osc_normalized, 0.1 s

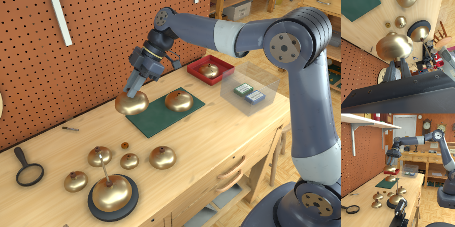R 585 202 252, 10 63 -77, -99 14 -1, 17. Base. Camera 29 487 715, 58 -46 -67, -63 -77 -2

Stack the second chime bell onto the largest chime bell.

[-0.085, 0.124, 0.029, -0.004, 0.000, 0.072, 0.99, 0.000, 0.000, 0.000]
